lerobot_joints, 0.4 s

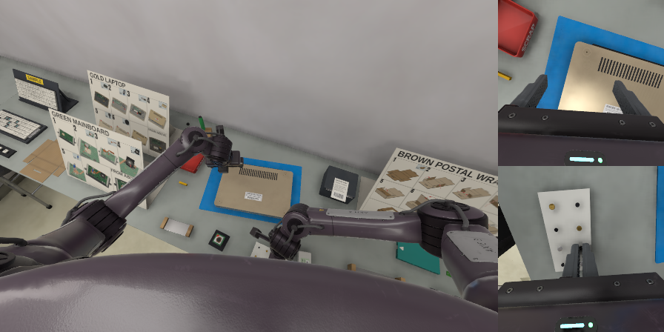R joints 44 30 -103 98 -55 -43 -103, 250 -76 27, 0 1 -100, 96 -30 0, 4. L joints 27 24 -40 85 -58 -65 -79, 532 131 138, 34 4 -94, 10 -99 0, 100. Torso joints 917. Base. Camera 124 7 813, 52 5 -85, 9 -100 0
{"right_j1.pos": 44.3, "right_j2.pos": 29.6, "right_j3.pos": -103.3, "right_j4.pos": 98.3, "right_j5.pos": -55.2, "right_j6.pos": -43.4, "right_j7.pos": -103.4, "right_grip.pos": 4, "left_j1.pos": 26.7, "left_j2.pos": 24.5, "left_j3.pos": -40.2, "left_j4.pos": 85.5, "left_j5.pos": -58.2, "left_j6.pos": -64.7, "left_j7.pos": -78.7, "left_grip.pos": 91, "t1.pos": 917.1, "forward.pos": 0.0, "left.pos": 0.0, "turn_left.pos": 0.0}

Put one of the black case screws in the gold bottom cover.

{"right_j1.pos": 45.3, "right_j2.pos": 30.4, "right_j3.pos": -101.9, "right_j4.pos": 101.7, "right_j5.pos": -59.2, "right_j6.pos": -44.0, "right_j7.pos": -100.0, "right_grip.pos": 0, "left_j1.pos": 26.7, "left_j2.pos": 24.5, "left_j3.pos": -40.1, "left_j4.pos": 85.6, "left_j5.pos": -58.2, "left_j6.pos": -64.7, "left_j7.pos": -78.7, "left_grip.pos": 91, "t1.pos": 917.1, "forward.pos": 0.0, "left.pos": -0.1, "turn_left.pos": 0.0}
